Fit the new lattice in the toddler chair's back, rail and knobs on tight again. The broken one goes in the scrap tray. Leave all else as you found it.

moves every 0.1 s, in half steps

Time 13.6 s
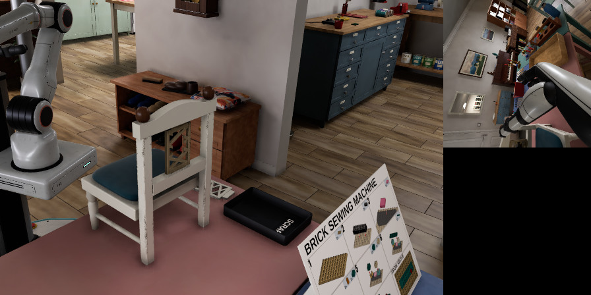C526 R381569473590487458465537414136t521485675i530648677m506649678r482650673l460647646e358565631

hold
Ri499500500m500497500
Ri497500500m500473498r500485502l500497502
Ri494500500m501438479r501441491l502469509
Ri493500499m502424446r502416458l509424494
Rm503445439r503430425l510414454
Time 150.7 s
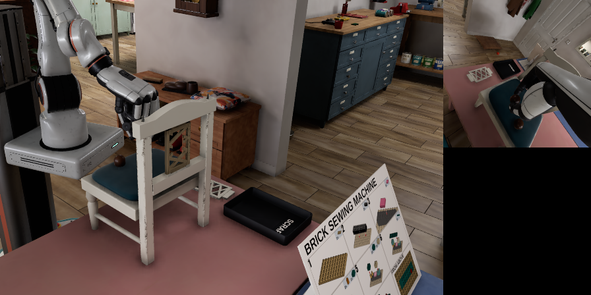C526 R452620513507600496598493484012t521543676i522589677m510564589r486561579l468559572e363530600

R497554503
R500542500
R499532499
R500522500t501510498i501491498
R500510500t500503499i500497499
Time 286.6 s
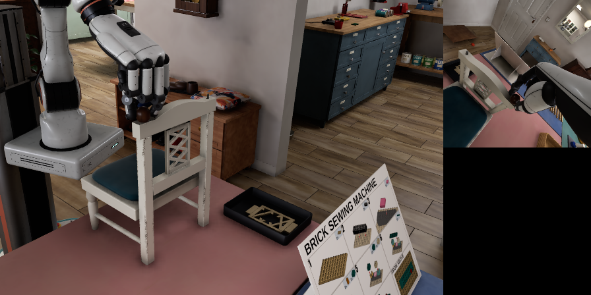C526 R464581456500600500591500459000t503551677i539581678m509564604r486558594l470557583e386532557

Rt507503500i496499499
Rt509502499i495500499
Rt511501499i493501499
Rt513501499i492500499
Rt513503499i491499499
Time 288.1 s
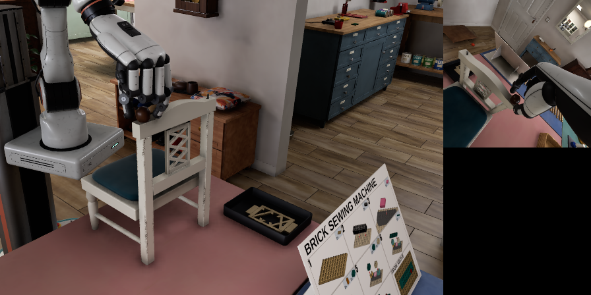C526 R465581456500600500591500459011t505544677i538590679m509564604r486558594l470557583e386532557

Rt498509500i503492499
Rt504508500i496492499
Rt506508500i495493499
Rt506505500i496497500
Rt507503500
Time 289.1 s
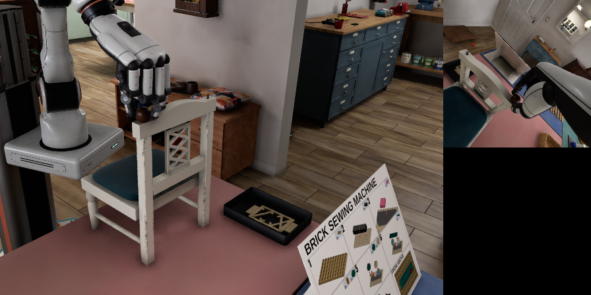C526 R465581457500600500591500459009t512545677i530587679m509564604r486558594l470557583e386532557

Rt512505498i493497498
Ri496496499
Rt504499500i497502500
Rt501496500i498505500
Rt499495500i500505500
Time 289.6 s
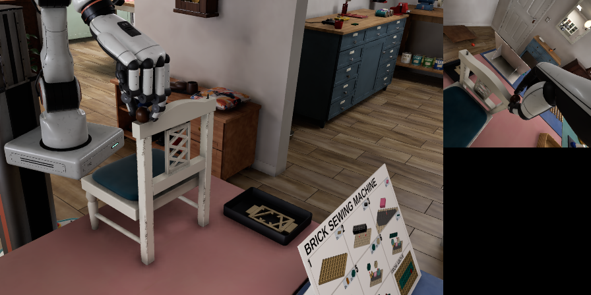C526 R465581456500600500591500459015t523541677i521592678m509564604r486558594l470557583e386532557

Rt492497500i506503500
Rt484502500i514498500
Rt480508500i518493500
Rt485511500i514490500
Rt494510499i506491499
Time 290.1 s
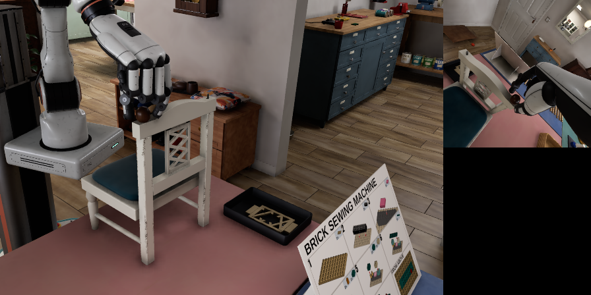C526 R465581456500600500591500459006t500547677i542586679m509564604r486558594l470557583e386532557

Rt503509499i499492499
Rt506508500i495493499
Rt507505500
Rt506504500
Ri498498499
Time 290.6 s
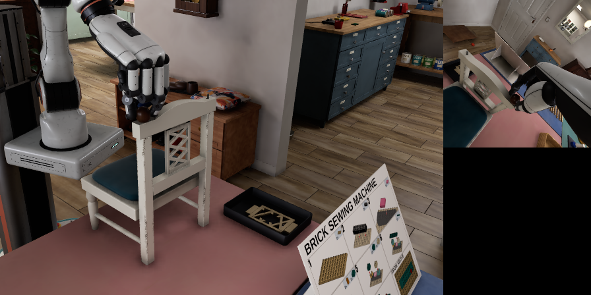C526 R464581456500600500591500459000t503551677i538581678m509564604r486558594l470557583e386532557

Rt507503500i498498499
Ri497499499
Rt508503500i497499499
Rt508503500i497499499
Ri497498499
hold
Rt502499500i500502500
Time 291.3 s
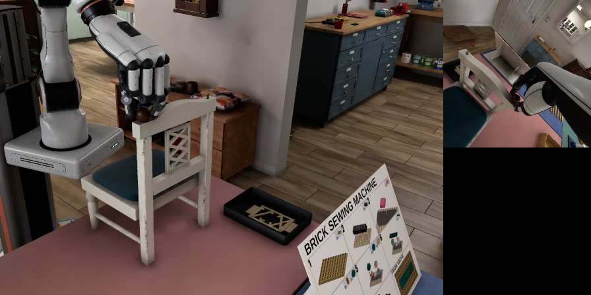C526 R465581456500600500591500459004t505549677i535584678m509564604r486558594l470557583e386532557

Rt500497500i502504500
Rt500496500i503505500
Rt499498500i504503500
Rt497501500i504500500
Rt495504500i504497500
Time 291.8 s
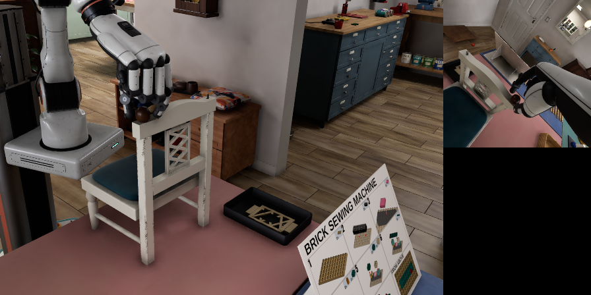C526 R465581457500600500591500459010t504545677i539589678m509564604r486558594l470557583e386532557

Ri504496500
Rt499505500i501495500
Rt503506500i498494500
Rt506507500i495493499
Rt506507499i495494498
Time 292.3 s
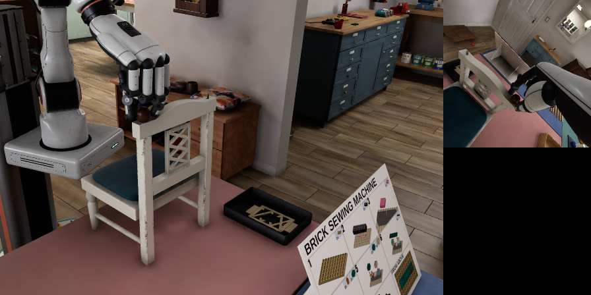C526 R465581456500600500591500459000t502551677i540581678m509564604r486558594l470557583e386532557

Rt506505500i497497499
hold
Rt506504500
Ri498498499
hold
Rt506504500
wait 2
Rt506504500
Rt504503499i500499499
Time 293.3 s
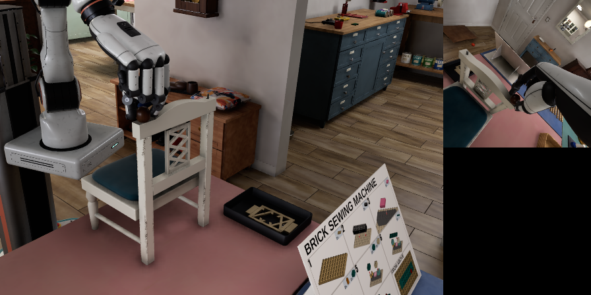C526 R465581456500600500591500459001t503550677i538582678m509564604r486558594l470557583e386532557

Rt500499500i502503500
Rt498497500i504505501
Rt500496500i501506501
Rt506493500i495508500
Rt513492500i487508500
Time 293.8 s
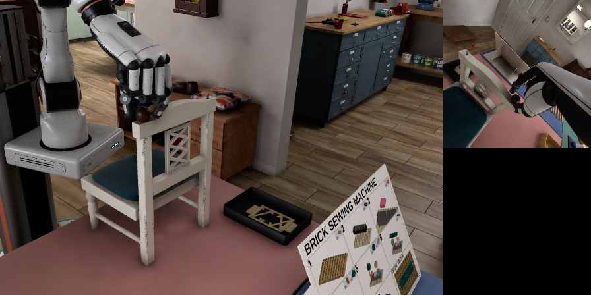C526 R465581456500600500591500459011t506544677i536590678m509564604r486558594l470557583e386532557

Rt517493500i485506500
Rt498501500i501499500
Rt502499500i497500500m500499501
Rt505498499i494501499m500498501r500499500l500499501
hold
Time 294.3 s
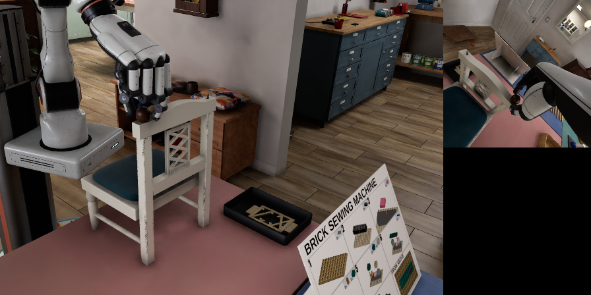C526 R465581456500600500591500459016t516540677i526594678m509563605r486558594l470557584e386532557

Rt505498500l500499501
Rt502505500i499496500
Rt501504500
Rt501505500
Rt500500501i500495500
Rt500504499i500495499r500500499
Rt501513496i502487496m500500496r500500496l501500497
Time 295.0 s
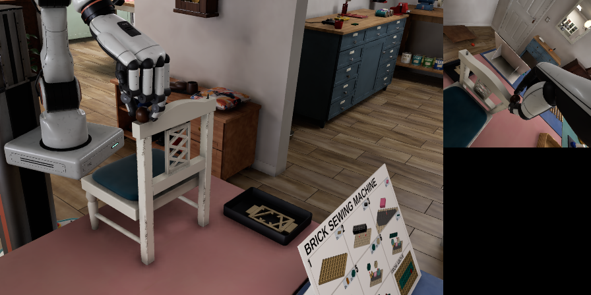C526 R465581456500600500591500459012t521542677i522590678m509562605r486557594l469556585e386532557

Rt501517495i502484495m500499495l501501496
Rt501517495r500500496
R499498501500504500500t501518495i502483495m500500495r500500496l501501496
R499496501500510500500i503482495m500500495r500500496
R499496501499518499500t502519494r500500496l500501497
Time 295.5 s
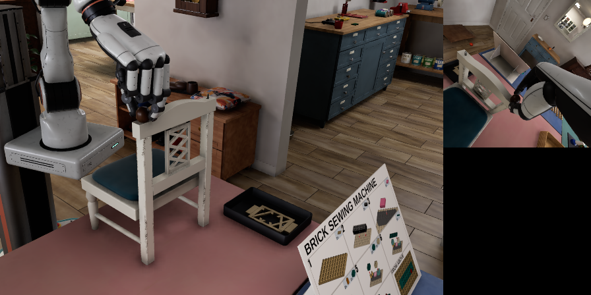C526 R465581456500600500590500456010t521544676i522589678m509561598r486557588l470557579e386532558

R499496501499528499500i503481494m500500496r499501496l500500497
R499496501500534500500t503520494m500500496r499501496l500501497
R499496501500536500500t504520494m500500496r500501496l500501497
R499496501499536499500t505521494i503480494m500501496r500501497l500501497
R499496501499534499500r500502497l500501497
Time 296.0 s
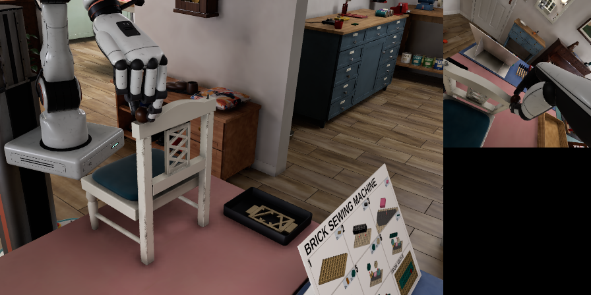C526 R465581456500600501575500433009t519544676i522589678m510561592r486558582l469559574e384530564

R499496501499526501500t506522493i503480493m500502498
Rr499502499
hold
Rt507524493i502479493r499502499
hold
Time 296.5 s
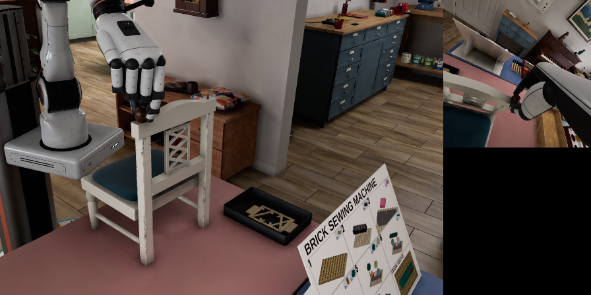C526 R465581456500600500564500423010t519544676i523588678m510563589r486560580l469560572e384530565

Ri503478492
Rt508524493i503479493
Rt504512497i501489497
R500498503t499500500i499500500
Rt500499500i500501500
R497498503t500499500i500501500
R497488503t500498500i500502500
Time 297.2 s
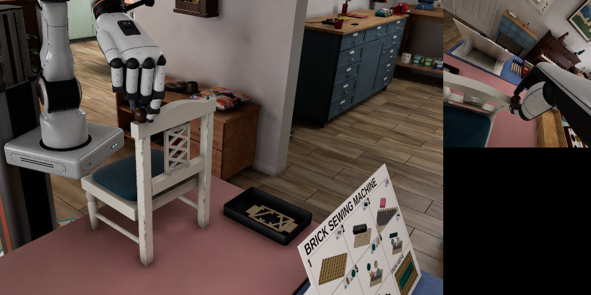C526 R465581456500600500564500423013t518542676i522591678m510563589r485561579l469560572e384530566

R499470501t500498500i500502500
R498458507t501492500i500508500m500501504r500498505l501498505
R495460515500496500500t502493500m500500506l500498504
R490476539500486500500t502495500i499505500m499497511r500497509l501497508
R484504569500476500500t502498500m499498511r500499506l500499505
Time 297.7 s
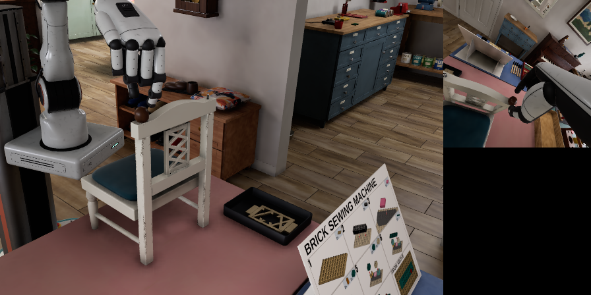C526 R464573460500600500568500426025t520535676i522599678m509563596r486558585l469557577e383530567

R479526593499468501500m500498506r500500505l501500504
R476538601497464500500t501500500m500500503r500500503l501500502
R476548598497466497500i500499500m500501503r500500503l501500502
R478560591499468499500l500500502
R481574583500468500500r500499502l500500502
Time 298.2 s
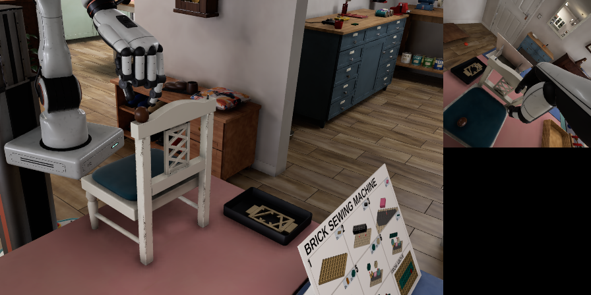C526 R458584485502600496587497450024t521534676i521599678m509561605r486558592l469556582e370528587

R484586574501470499500r500499502
R484590569501474499500l501499501
R483592567501476499500l501499501
R485590563500476497500
R486582556500480497500
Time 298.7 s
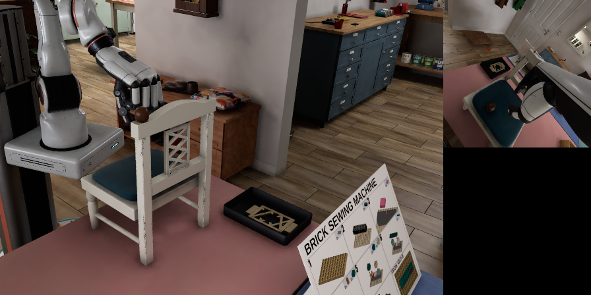C526 R454606503504600495596495472024t521534676i521599678m509562605r486557594l470555584e364530598

R488566546501484499500
R493546534501490499500
R495526518501494499500
R498510507
hold
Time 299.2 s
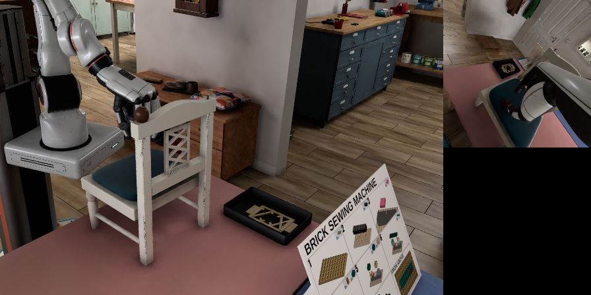C526 R452620513506600496598493483024t521534676i521599678m509562605r486557594l470555585e362531601

R500500500
hold
hold
R500498500
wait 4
R500500497
hold
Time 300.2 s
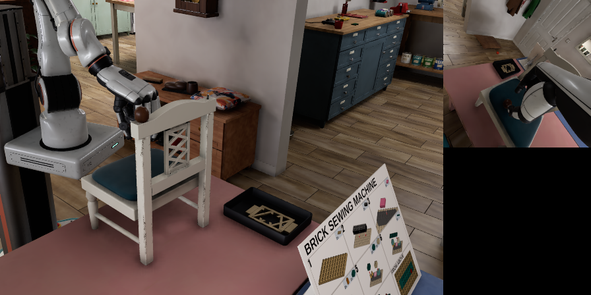C526 R452620513506600496598493483024t521534676i521599678m509562605r486557594l470555585e362530601

hold
hold
R500514500
R501526499
R501532499
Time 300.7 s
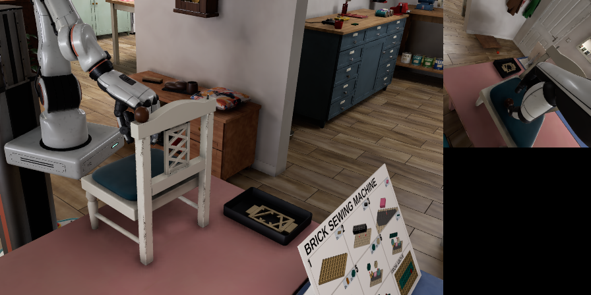C526 R452623512506600496598493483024t521534676i521599678m509562605r486557594l470555585e363530599

R500530497
R499528499497500500500
R499524499t500502500i500496500
R499522501500500500500t500508500i500491500
R500520500t500504500i500495499
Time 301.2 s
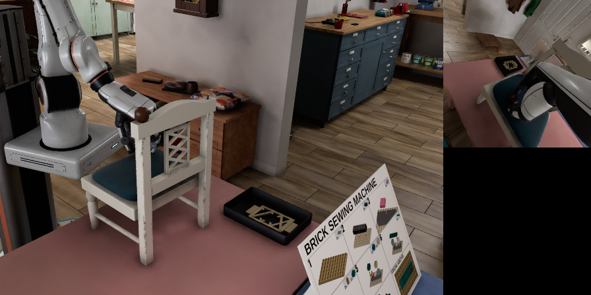C526 R452631512506600496598493483017t521539676i522593678m509562605r486557594l470555585e365530597

Rt500505499i500495498m500500499r500500499l500500499
R500502500t500500501i500497500m500500501r501500500l501500500
Rt500503501r500501500
hold
Rr499500500
Rt501507498i501493498m500500498r500500498l500500499
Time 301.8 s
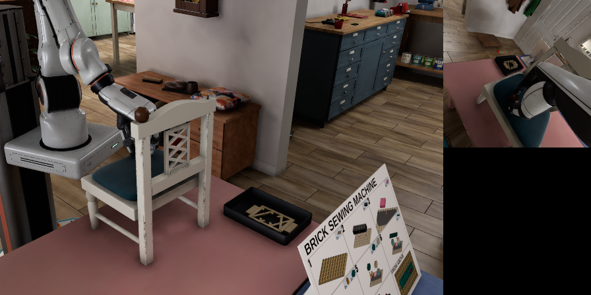C526 R452632512506600496598493483013t521542677i522591678m509562606r486558594l470555584e365529596

R500498500t501512496i502487496m500499495r500500496l500500496
R500482500t501515495i502485495r500500496l501500496
R500462500t501514496i502486496m500500495r500500496l501501496
R503446500t501515496i502486496m500500495r500500496l501501496
R511436498500498500500r500500496
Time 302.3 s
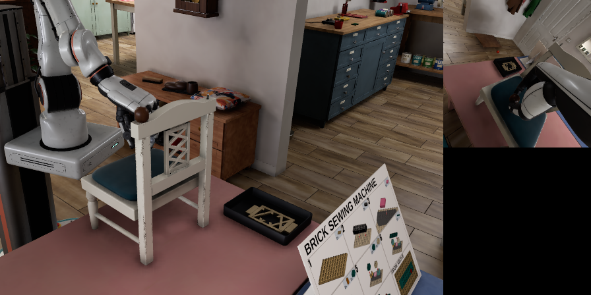C526 R453625512506600495598493483010t521543676i522588677m509562599r486557588l470556579e363530599

R527426497499494499500m500500496r500501496l500501497
R541418495499492499500m500500496r500501496l500501497
R551410491500492500500
R554404488500492500500m500500496r499501496l500501497
R554402485499494499500
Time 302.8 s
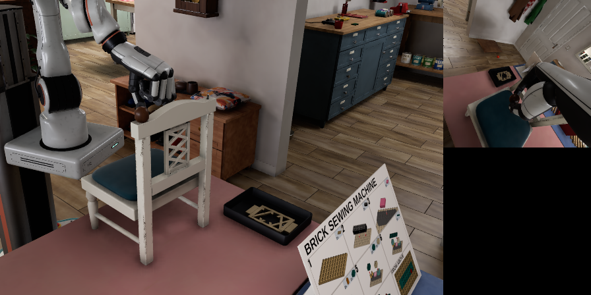C526 R464601510507600495599493489010t521543676i522588677m510562593r486558582l470558574e365529594

R555402482m500501497r499502498l500501498
R555404477499498499500
R556408473m500502498r500502499l500501499
R564428469501500501500
R572450466503500503500
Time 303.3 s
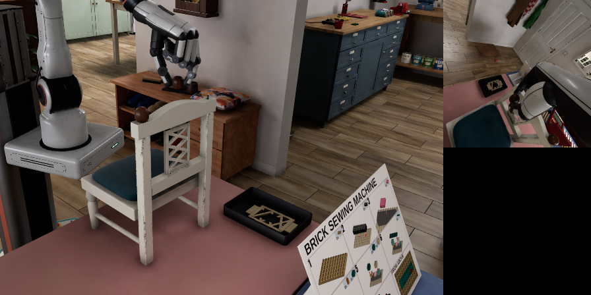C526 R480577503506600494599494491011t521543676i522588677m510564589r486560580l469559572e374528581

R576476468507500505500
R572496469508500506500
R558506474505500506500
R540508485503500503500
R519504494
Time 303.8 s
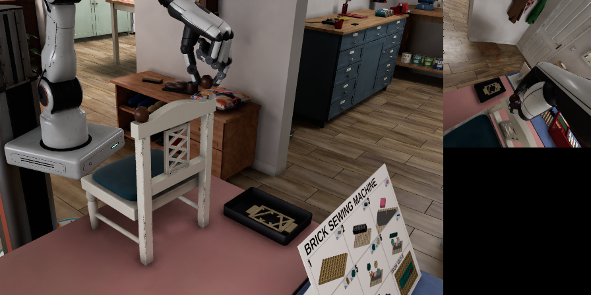C526 R497575496499600500600501491012t521543676i522588677m510564589r486561580l469559572e391531565

hold
hold
hold
hold
hold
hold
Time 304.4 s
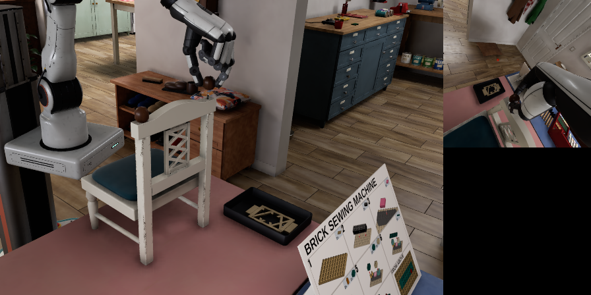C526 R498575496500600500600500491012t521543676i522588677m510564589r486561580l469559572e391531565

hold
hold
R497498503
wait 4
R497502500t503515496r500501499
R496506501
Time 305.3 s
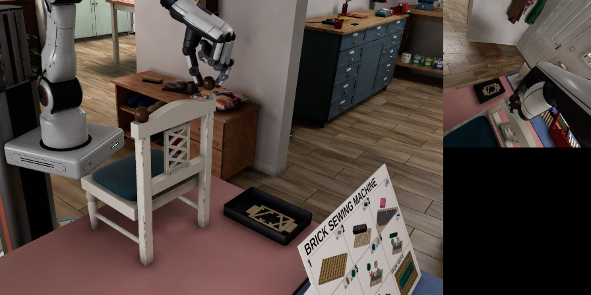C526 R498576496500600500600500491012t522543676i522588677m510564589r486561580l469560572e391531565

R496508501
R496506501
R497506500
R499504501
R499504501
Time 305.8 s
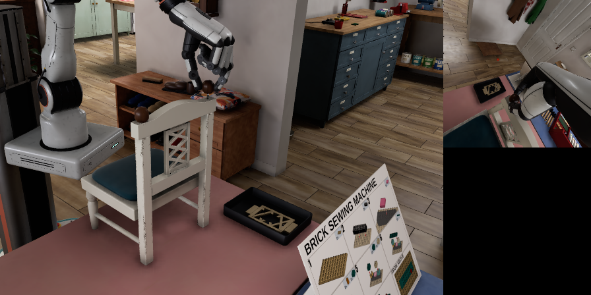C526 R497578496500600500600500491012t522543676i522588677m510564589r486561579l469560572e391531565

R499504501
R499504501
R499502501
R497502500
R497504500
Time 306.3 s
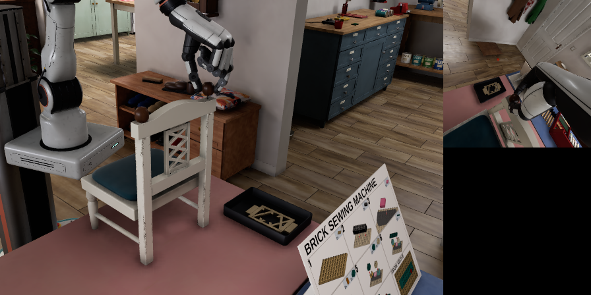C526 R497579496500600500600500491011t522543676i522588677m510564589r486561579l469560572e390531566

R497504503
R497502503
R499502501
R499504501
R499504501
